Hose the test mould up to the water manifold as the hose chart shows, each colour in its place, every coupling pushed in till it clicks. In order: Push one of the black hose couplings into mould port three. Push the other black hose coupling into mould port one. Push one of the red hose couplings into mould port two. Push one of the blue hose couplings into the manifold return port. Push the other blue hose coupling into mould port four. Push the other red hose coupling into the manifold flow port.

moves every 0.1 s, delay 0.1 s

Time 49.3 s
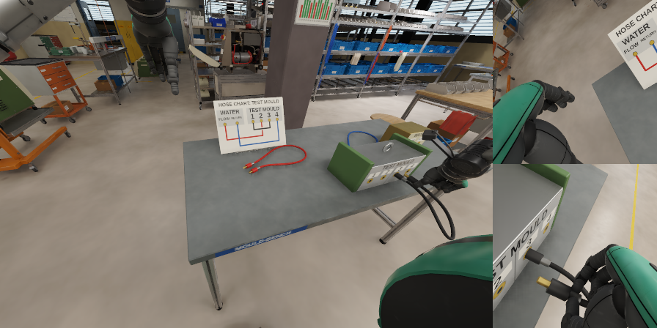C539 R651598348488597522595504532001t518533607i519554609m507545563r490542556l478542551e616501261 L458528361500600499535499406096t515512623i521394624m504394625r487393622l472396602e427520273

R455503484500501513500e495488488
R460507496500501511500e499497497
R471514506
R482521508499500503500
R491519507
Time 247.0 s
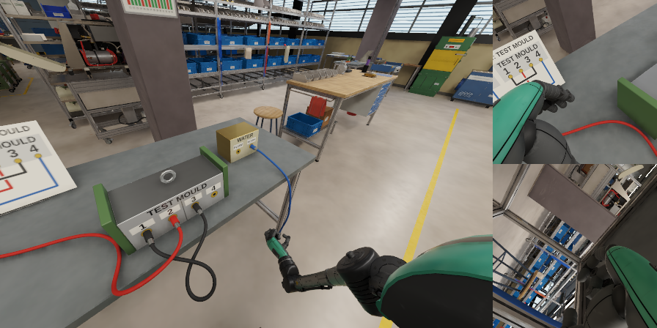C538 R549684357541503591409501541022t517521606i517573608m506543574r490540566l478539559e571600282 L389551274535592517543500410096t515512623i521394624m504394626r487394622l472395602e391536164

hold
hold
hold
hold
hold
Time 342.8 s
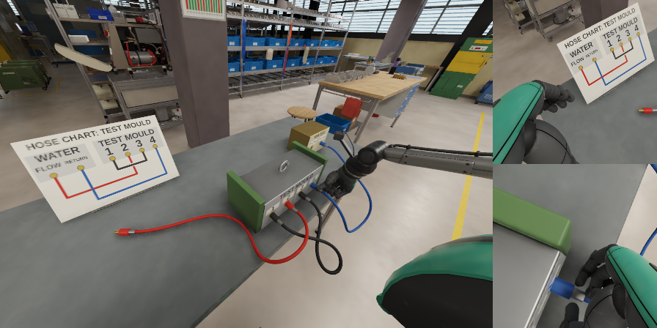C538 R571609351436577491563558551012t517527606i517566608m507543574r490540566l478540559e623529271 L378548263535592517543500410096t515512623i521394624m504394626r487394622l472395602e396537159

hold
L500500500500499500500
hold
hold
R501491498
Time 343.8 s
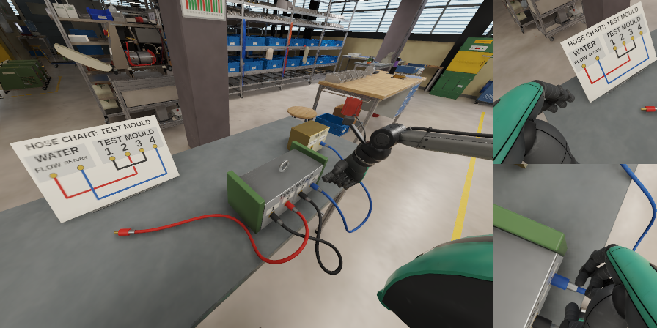C538 R572591350437577492563558551012t517527606i517566608m507543574r490540566l478540559e623521266 L377548263535592518544500410096t515512623i521394624m504394626r487394622l472395602e396537158

R500444500
R500444501
R500444501500499500500
R499446501
R500455500
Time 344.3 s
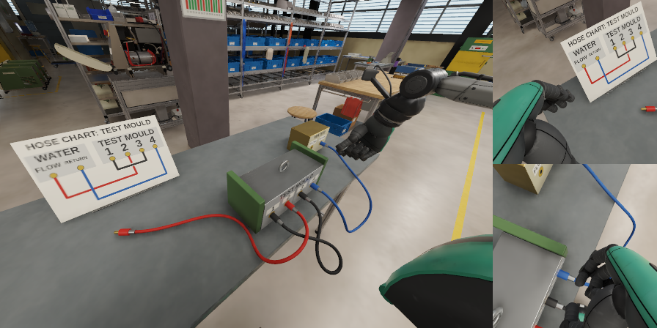C538 R572562350437577492563558552012t517527606i517566608m507543574r490540566l478540559e623519264 L377548263535592518544500410096t515512623i521394624m504394626r487394622l472395602e396537158

R500467500
R500483500e500507506
hold
R500500501
hold
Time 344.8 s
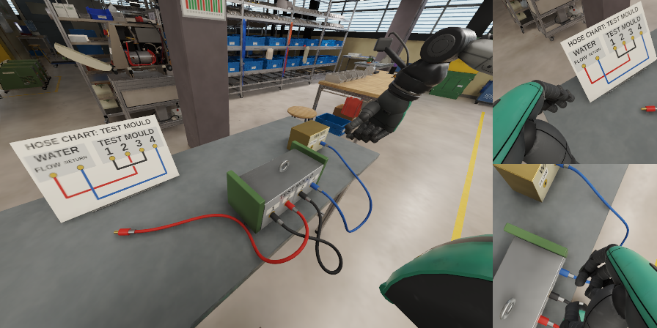C539 R572553350436577491563558552012t517527606i517566608m507543574r490540566l478540559e623521266 L377548263535592518544500410096t515512623i521394624m504394626r487394622l472395602e396537158

hold
hold
R498502501500500501500
R495505503500500502500
R492508505499499503500e500514510
R488510508499499505500e500520513
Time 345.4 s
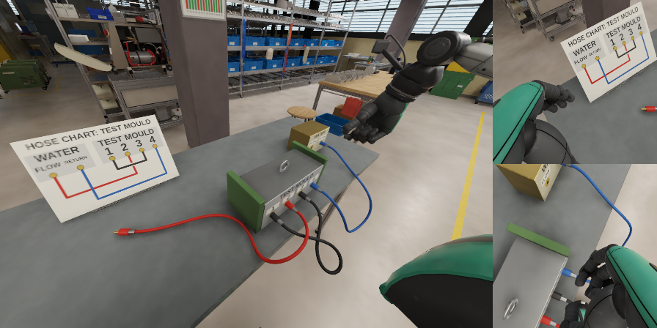C538 R570555351435575490561560552012t517527606i517566608m507543574r490540566l478540559e623524268 L377548263535592518544500410096t515512623i521394624m504394626r487394622l472395602e396537158

R482512510500499506500e499523515
R476514511500498506500e496524520
R469516511500496507500e494526524
R461516512499495507500e490529527
R453515513500495507500e484528533
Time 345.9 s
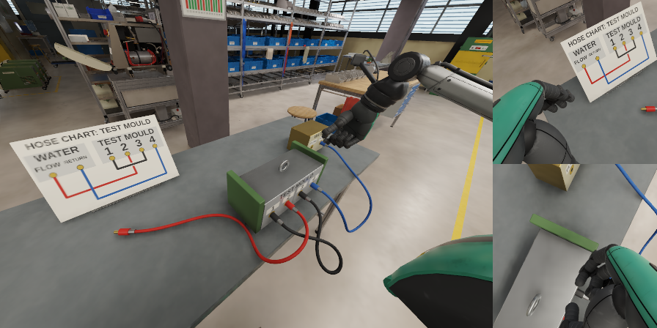C539 R556562356427567486551567554012t517527606i517566608m507543574r490540566l478540559e620537278 L377548263535592518544500410096t515512623i521394624m504394626r487394622l472395602e396537158

R443511512501493506500e479526535
R434509510501491505500e473523538
R427504506502490504500e467519540 L499499500
R420500501503489503500e461514540
R415496495505488502500e455509540
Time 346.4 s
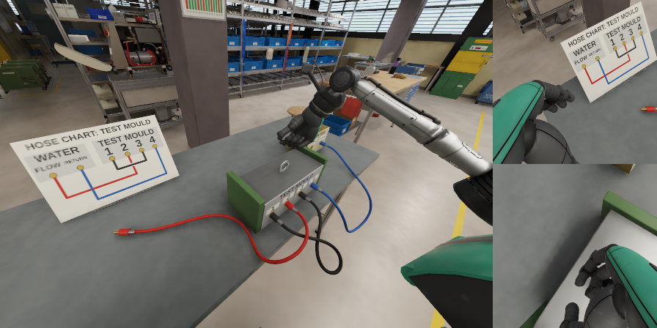C539 R526566360425562476538570561012t517527606i517566608m507543574r490540566l478540559e609547294 L377548263535592518544500410096t515512623i521394624m504394626r487394622l472395602e396537158

R412491489506487500500e451501538
R412488482508487498500e447494535
R413485475510486497500e445487530
R416484469511487496500e442482525
R421484464513487495500e442478519
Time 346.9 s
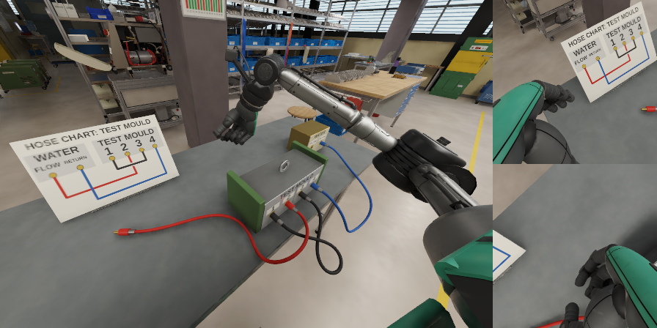C539 R477560350435569467521558579012t517527606i517566608m507543574r490540566l478540559e577544315 L377548263535592518544500410096t515512623i521394624m504394626r487394622l472395602e396537158

R427485460515488494500e442475513
R434487458516488493500e444472507
R441489458516489493500e447470501
R448491460517490494500e451470496
R456493462517492495500e458474493
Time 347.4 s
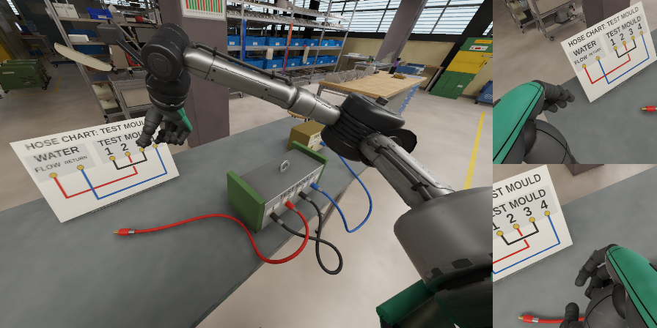C538 R444554329451584477509531595012t517527606i517566608m507543574r490540566l478540559e548530318 L377548263535592518544500410096t515512623i521394624m504394626r487394622l472395602e396537158

R463496464516493495500e461476490
R469497468514493496500e467480489
R475497473513494497500e472481488
R481500478511495497500e477485489
R486500483509496498500e482489491
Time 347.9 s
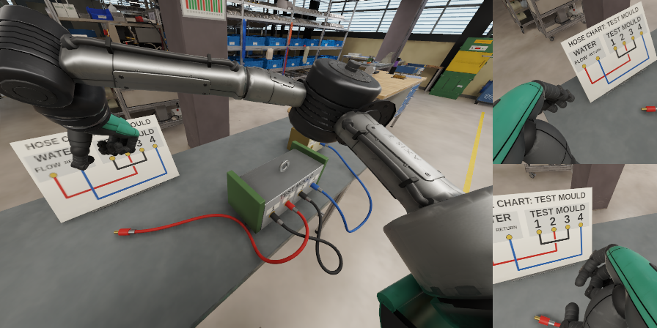C538 R429553315460591494499506600012t517527606i517566608m507543574r490540566l478540559e531519312 L377548263535592518544500410096t515512623i521394624m504394626r487394622l472395602e396537158

R490501488506498499500e488492493
R494500494504499499500
R498499498
hold
hold
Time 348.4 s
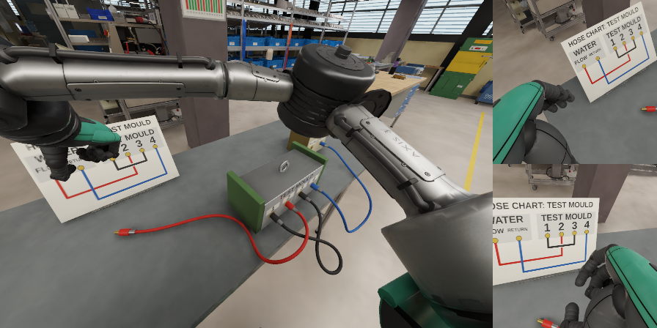C538 R426553312461592499497500600012t517527606i517566608m507543574r490540566l478540559e528517310 L377548263535592518544500410096t515512623i521394624m504394626r487394622l472395602e396537158

hold
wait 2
R500508500
R500519499
R501537499
R501551499499500500500e499520505
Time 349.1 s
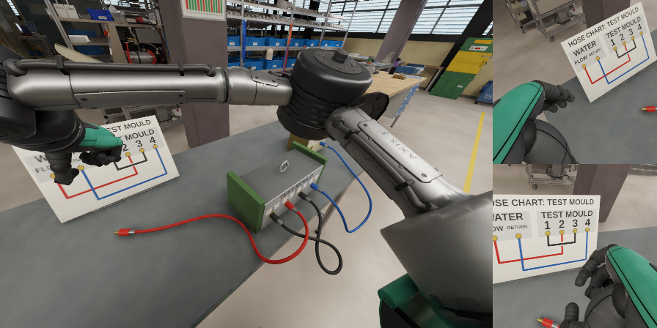C538 R426559312461592499497500600012t517527606i517566608m507543574r490540566l478540559e527520311 L377548263535592518544500410096t515512623i521394624m504394626r487394622l472395602e396537158

R501562499e498525505
R500564499e497528504
R500564499e495530502
R500563499500500501500e494529500
R501557498e495527499
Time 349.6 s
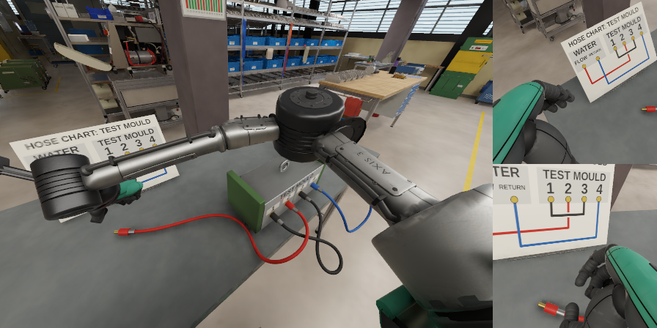C538 R426590311461592498497500600012t517527606i517566608m507543574r490540566l478540559e525534312 L377548263535592518544500410096t515512623i521394624m504394626r487394622l472395602e396537158

R501548499e495524498
R501533500e496516498
R501520500
R500508499
hold
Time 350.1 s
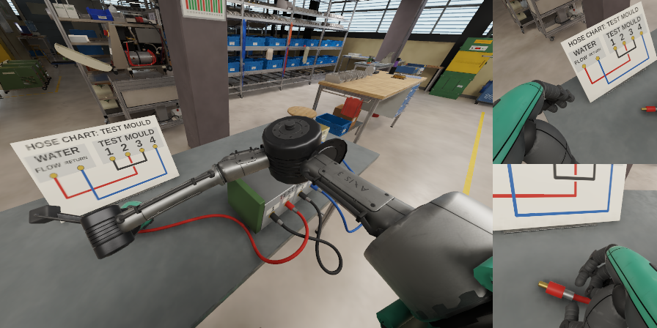C538 R426609311461592499497500600012t517527606i517566608m507543574r490540566l478540559e524542312 L377548263535592518544500410096t515512623i521394624m504394626r487394622l472395602e396537158

hold
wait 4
R499504504
R496510507
R495515508
R495517507500499500500
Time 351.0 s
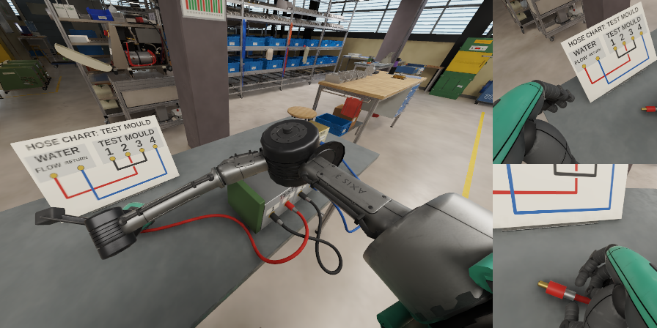C538 R425612313461592499497500600012t517527606i517566608m507543574r490540566l478540559e523545311 L377548263535592518544500410096t515512623i521394624m504394626r487394622l472395602e396537158

R497516504
R499514501
R500511500
R501509500
Re498499500
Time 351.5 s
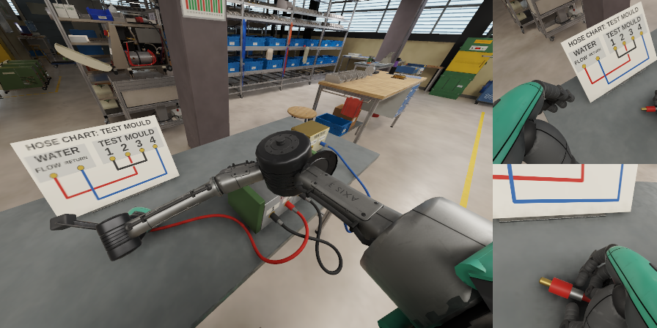C538 R424620315461592498496500600012t517527606i517566608m507543574r490540566l478540559e522549310 L377548263535592518544500410096t515512623i521394624m504394626r487394622l472395602e396537158

Rm499500501
hold
hold
R500499500
R500497500t500502500i500498500
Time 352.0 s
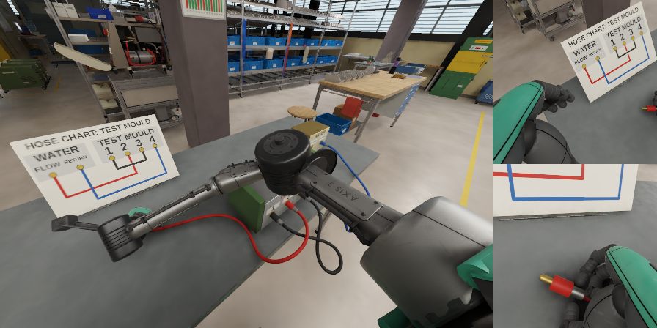C539 R424620315461592499496500600012t517527606i518566608m506543574r490540566l478540559e521547310 L377548263535592518544500410096t515512623i521394624m504394626r487394622l472395602e396537158

Rt500504500i500495500
Rt500504500
Rt501504500i501495500
Ri501495500
Ri500499500
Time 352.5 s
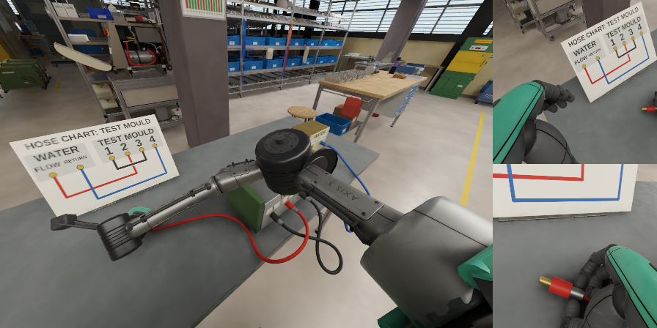C539 R424619315461592498496500600005t518532606i518560608m506543574r490540566l478540559e522547310 L377548263535592518544500410096t515512623i521394624m504394626r487394622l472395602e396537158

Rt500502500
Rt500501499i500496498
Rt501506497i502490496m500500497r500500497l501500498
hold
Rt500507497m501500497r500500497l501501497
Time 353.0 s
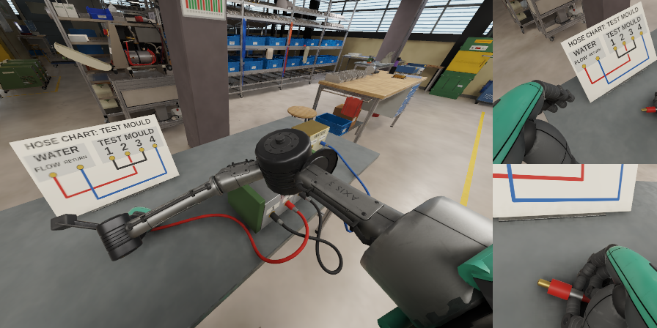C539 R424619315461592498496500600001t518534605i519557607m506543573r490540564l479540558e522547310 L377548263535592518544500410096t515512623i521394624m504394626r487394622l472395602e396537158

Ri501492496m501500497r500500497
Rt501508497m500500497r500500497l500500498
Rt501508496m500500497r500500497l500500498
Rt501509496i501491495m500500497r500500497l500500498
Rm500500497l500501498
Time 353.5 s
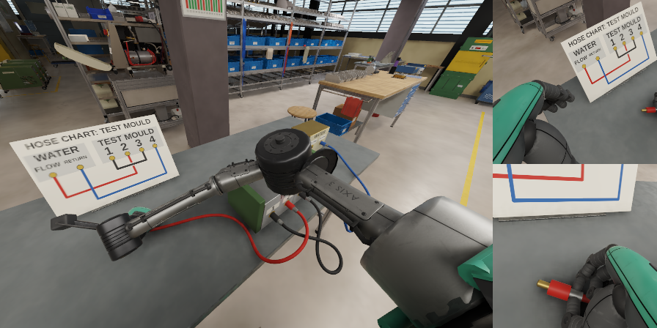C539 R424619315461592498496500600000t518534606i519556608m506543568r490540560l479540554e522547310 L377548263535592518544500410096t515512623i521394624m504394626r487394622l472395602e396537158

Rm500500497r500501498l500501498
Ri502490495m500500497r500501498l500501498
Rt501510495m500501498
Rr500501499
Ri502489494m500501499
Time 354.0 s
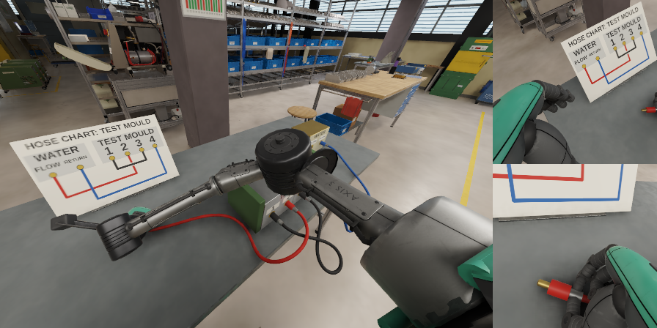C539 R424619315461592498496500600001t518534606i519556608m507545563r490542557l478542551e522547310 L377548263535592518544500410096t515512623i521394624m504394626r487394622l472395602e396537158

Rt501511495r499501499
Rt501511494r499501499
Rr500502499
Rt501512494i503488493
hold
hold
Rt501513493i503487492
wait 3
Rt501514492i503486491
hold
hold
Rt501515492i503485491
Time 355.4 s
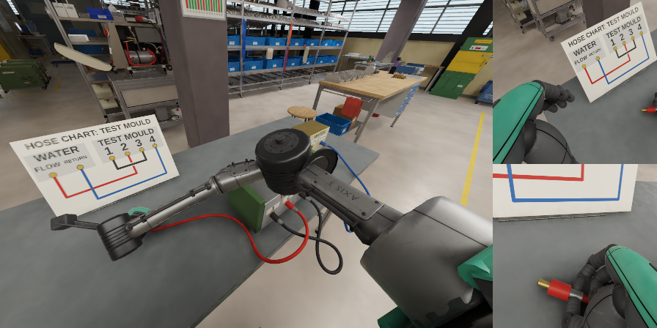C539 R424619315461592498496500600001t518535606i519556608m507545563r490543556l478542551e522547310 L377548263535592518544500410096t515512623i521394624m504394626r487394622l472395602e396537158

hold
Ri503485490
hold
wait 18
R503496504499500501500
R506492508499500503500
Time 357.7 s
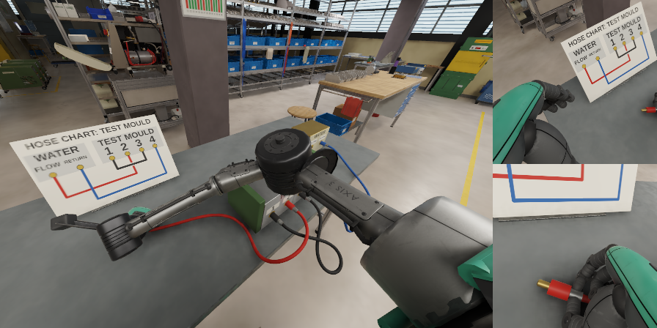C539 R424619315461592498496500600001t518535606i519556608m507545563r490543556l478542551e522547311 L377548263535592518544500410096t515512623i521394624m504394626r487394622l472395602e396537158

R511484514499501507500
R516478518498501509500
R521472523497501511500e540488514
R524467525496501512500e545486513
R526462526495502512500t502517491i503483490e549485510
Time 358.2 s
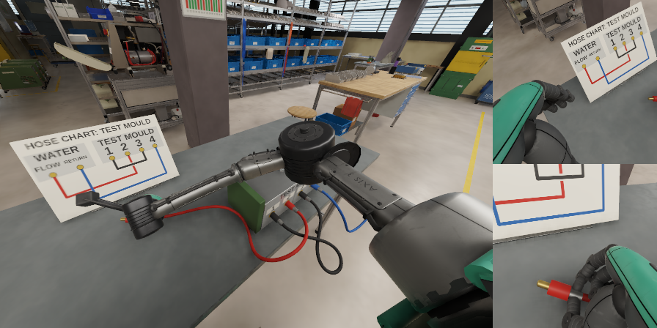C538 R431609323448585496497503600001t518535606i519556608m507545563r490543556l478542551e539542317 L377548263535592518544500410096t515512623i521394624m504394626r487394622l472395602e396537158

R528458525494503512500e551486507
R529454523494505512500e549485503
R529454519493506511500e544486499
R528451516493509510500e540485496
R528451513493511509500e536486495 Le499502501
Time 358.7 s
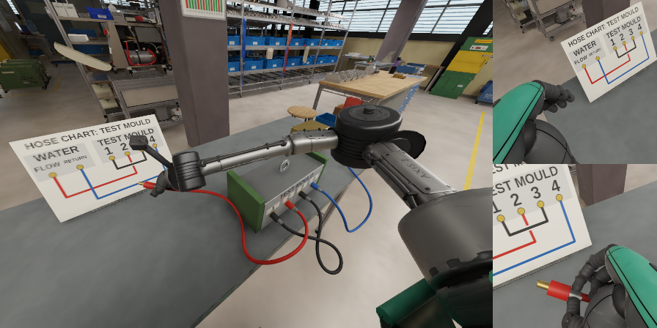C538 R445586335431572492503514599001t518534606i519556608m507545563r490544556l478542551e563535318 L377548263535592518544500410096t515512623i521394624m504394626r487394622l472395602e396537158

R529452511493512509500e533488494
R529452510493513509500e532487492
R530452510493513508500e530485490
R532452510494511508500e530487488
R534455509495510507500e530490487
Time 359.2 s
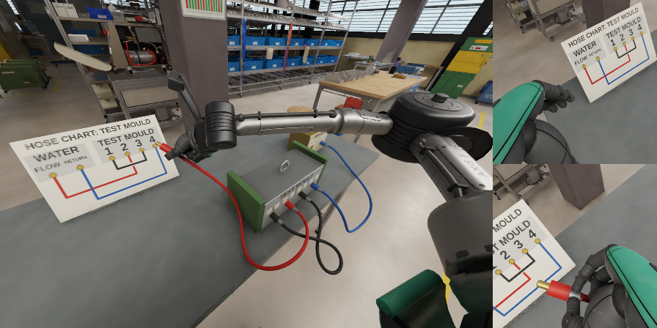C538 R460560340419559501521528594001t518534606i519556608m507545563r490544556l478542551e580528314 L377548263535592518544500410096t515512623i521394624m504394626r487394622l472395602e396538158

R535454509496509506500e528490486
R535454507497508505500e528490485
R536455505497508505500e526491483
R537454503498507505500
R538457501498507505500
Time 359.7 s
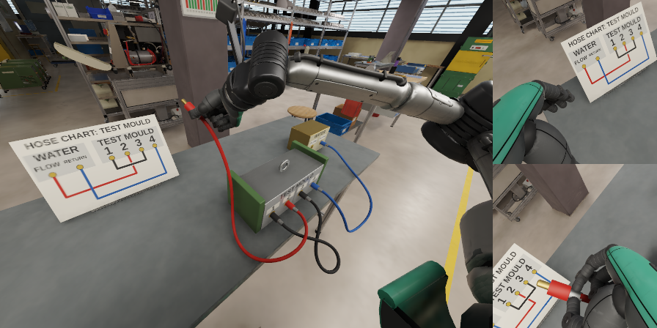C539 R478536344414550511532537587001t518534606i519556609m507545563r490544556l478542551e595524305 L377548263535592518544500410096t515512623i521394624m504394626r487394622l472395602e396538158

R539457501498507504500
R541458502498507504500
R543461502498506504500
R545464503498506504500
R548468504499505503500
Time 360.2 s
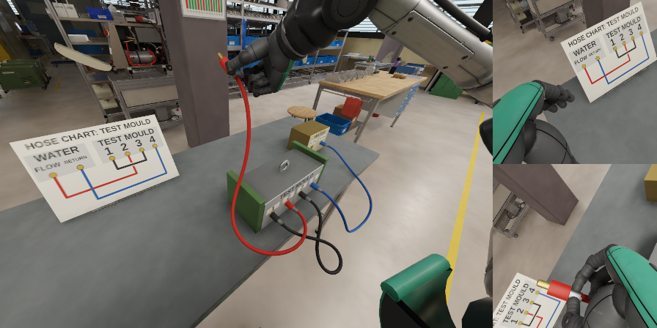C539 R500515345412543519538542582001t518535606i519556609m507545563r490544556l478542551e606524296 L377548263535592518544500410096t515512623i521394624m504394626r487394622l472395602e396538158

R551474507499505502500
R553484510499504500500
R554494512499504499500
R554504514499504496500
R553512515498505493500
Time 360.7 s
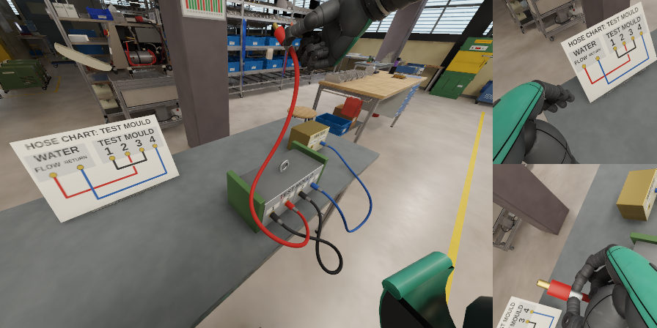C539 R524506349412541525543545578001t518535606i519556609m507545563r490544556l478542551e615528287 L377548263535592518544500410096t515512623i521394624m504394626r487394622l472395602e396538158

R551519515497505491500 L500500500
R549523515497505489500
R547526515497505488500
R546528515496505487500
R544531515496505486500
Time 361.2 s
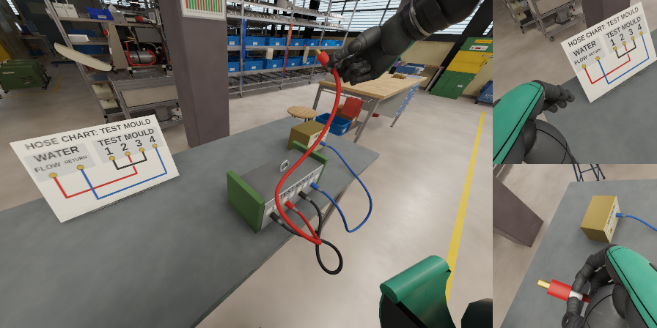C539 R553518357424557530558540571001t518535606i519556609m507545563r490544556l478542551e622534276 L377548263535592518544500410096t515512623i521394624m504394626r487394622l472395602e396538158

R543532516497505486500
R541534516498504486500
R540535517499504486500
R538537518499503487500e504507493
R537538519500503488500e503507493
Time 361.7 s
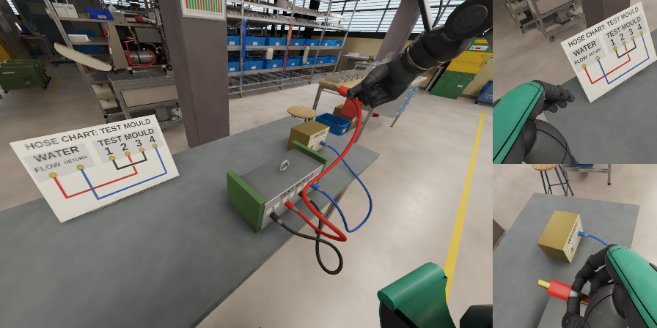C539 R575537366442575532571527565001t518535606i519556609m507545563r490544556l478542551e624537270 L377548263535592518544500410096t515512623i521394624m504394626r487394622l472395602e396538159

R535540520501503488500e503506493
R532540521503502489500e503503493
R529542523504501491500e503503495
R526543525505501492500e502502498
R522545527506500492500e500501502
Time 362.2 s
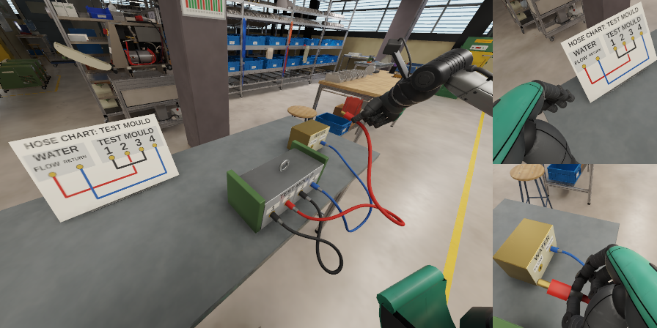C539 R591556376457583535576513563001t518535606i519556609m507545563r490544556l478542551e625539267 L377548263535592518544500410096t515512623i521394624m504394626r487394622l472395602e396538158

R518546529507499492500e498500507
R514547529506498493500e496500512
R510548529505498494500e493501518
R506549529503499496500
R502549529500500497500
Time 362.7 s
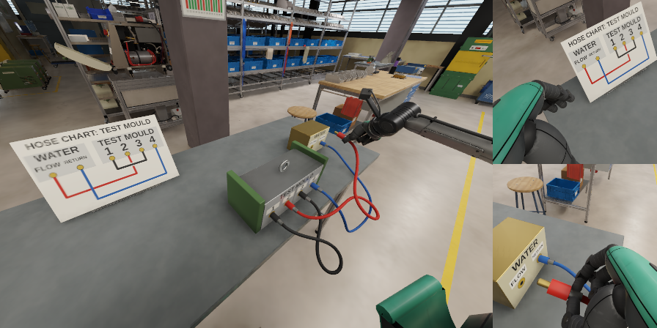C539 R601582392468585541575496566001t518535606i519556609m507545563r490544556l478542551e622539275 L377548263535592518544500410096t515512623i521394624m504394626r487394622l472395602e396538158

R498546528497502497500
R494541526494503497500e478502538
R492535523493503497500
R491527521493503498500
R492522515493503498500
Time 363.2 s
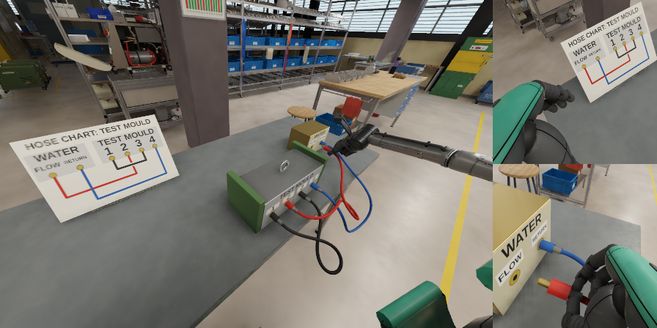C539 R600604405474590535577498564001t518535606i519556609m507545563r490544556l478542551e611541293 L377548263535592518544500410096t515512623i521394624m504394626r487394622l472395602e396538158

R494513510496502499500
R497506505498501499500
hold
hold
hold
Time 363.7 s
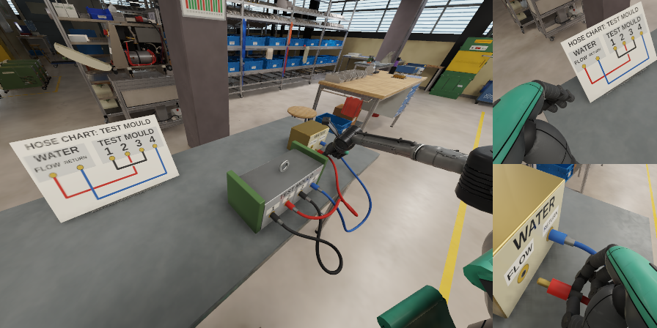C539 R598609408476592530578501562001t518535606i519556609m507545563r490544556l478542551e607542297 L377548263535592518544500410096t515512623i521394624m504394626r487394622l472395602e396538158

hold
hold
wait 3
R498500503
R496500507
R494500509
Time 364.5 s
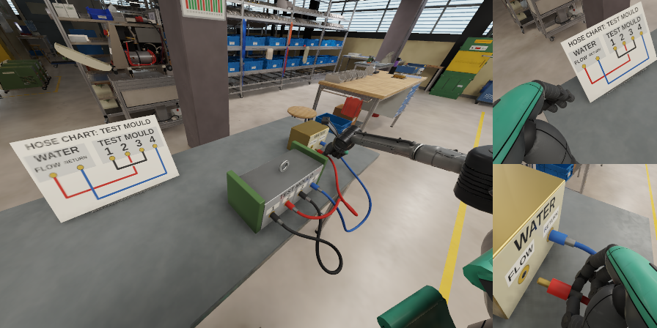C538 R598609410476592530578500562001t518535606i519556609m507545563r490544556l478542551e605542299 L377548263535592518544500410096t515512623i521394624m504394626r487394622l472395602e396538159

R493500509
R494500508t501517490i503483488
R495499507
R496498506498500498500
R496498505497500497500
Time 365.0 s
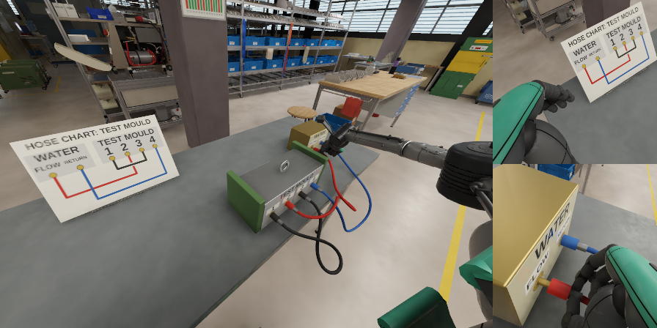C538 R595609413476593529578501562001t518535606i519556609m507545563r490544556l478542551e601543302 L377548263535592518544500410096t515512623i521394624m504394626r487394622l472395602e396538158

hold
hold
hold
R493499505
R488499509
R486499511500500500500
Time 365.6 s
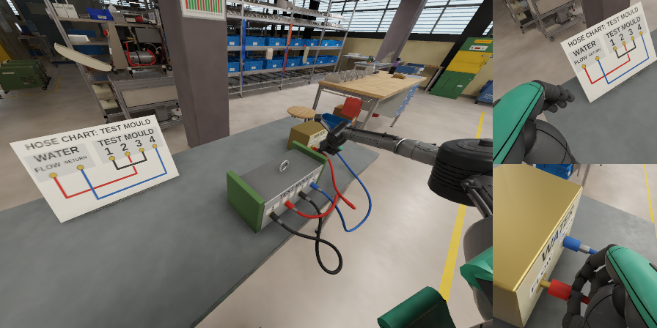C538 R594609414478594527579500562000t517535606i519556609m507545563r490544556l478542551e599543304 L377548263535592518544500410096t515512623i521394624m504394626r487394622l472395602e396538159

R487499510
R486499510
R485499510
R484499510
R484499510
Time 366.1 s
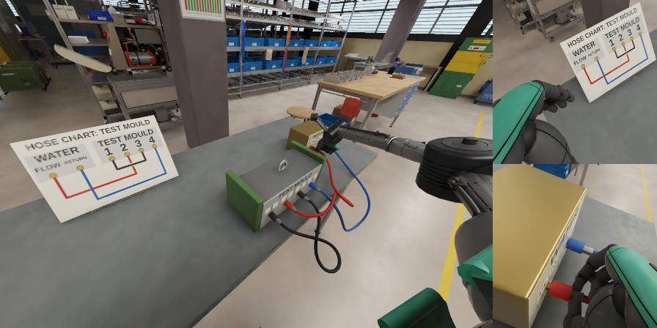C538 R592609417479594527579500561001t516535606i519556608m507545563r490544556l478542551e595544307 L377548263535592518544501410096t515512623i521394624m504394626r487394622l472395602e395538159

hold
R485499511
R488499508
R492499504
R495499502
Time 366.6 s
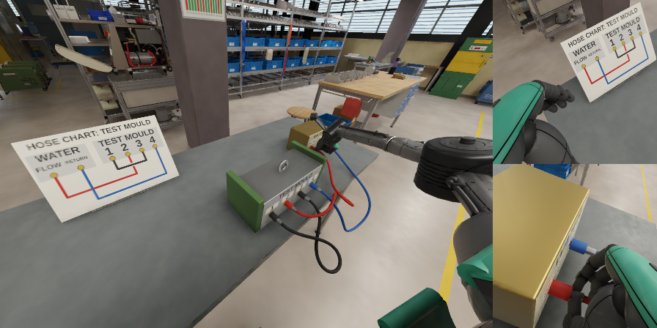C538 R592609417479594527579500561001t516535606i519556608m507545563r490544556l478542551e596544307 L377548263535592518544501410096t515512623i521394624m504394626r487394622l472395602e396538159

R497499500
R496499500e501496499
R496499500
hold
hold
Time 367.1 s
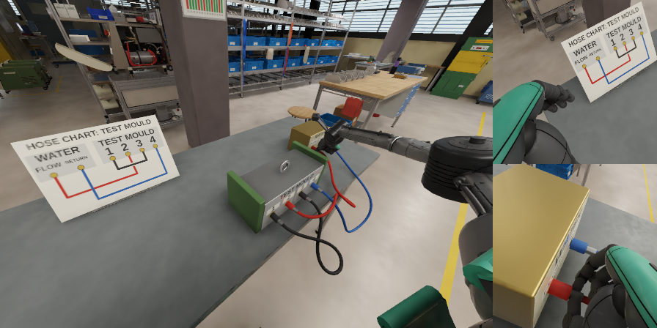C538 R593609416478594528579500561001t517535606i519556608m507545563r490544556l478542551e597543305 L377548263535592518544500410096t515512623i521394624m504394626r487394622l472395602e396538159

hold
R498501500t502512494i502489493
R498503500t500503499i500497499
Rt500499500i500501500
Rt500498500
Rt500498500i501501500
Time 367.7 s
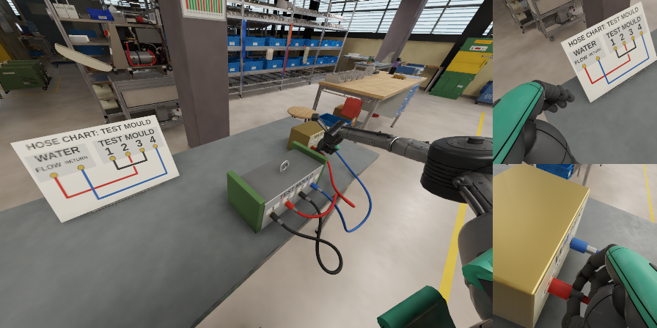C538 R592609416478594528579500562003t517533606i518558609m507545563r490544556l478542551e597543306 L377548263535592518544500410096t515512623i521394624m504394626r487394622l472395602e396538159

Rt499497500i500502499
Rt499493500i499508499m500499503r500499502l500499501
R500499500t500493501i499510499m500499506r500496504l500500503
Rt501497500i499506500m500500506r500499505l500499503
Rt501501500i500501500m500500506r500499503l501497504
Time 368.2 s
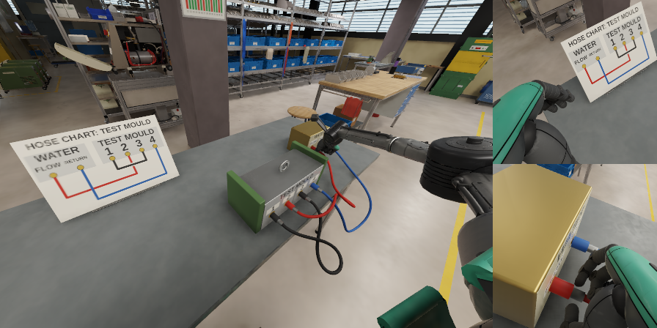C538 R592610416478594527578500562015t517526607i518567608m507544568r490541560l478541554e597543305 L377548263535592518544500410096t515512623i521394624m504394626r487394622l472395602e396538159

Rm500500505r500501504l501498504
Ri500499500m500500504l501499503
Rt500501500r500500503
Rl500500502
Rr500500502
Rr500499501
Rr500499501
